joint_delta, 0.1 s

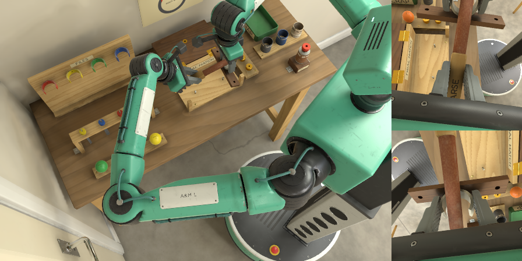R joints 100 18 -88 110 -76 94 -153, 446 8 273, -6 -5 -100, 91 -41 -4, 47. L joints 80 49 -76 108 124 -73 116, 496 107 255, -31 -64 -70, -88 47 -4, 21. Torso joints 661. Base. Camera 101 572 1261, 25 -30 -92, -76 -65 0

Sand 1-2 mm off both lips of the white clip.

R500500500500500500500494 L507500495515501510513479 B500500500
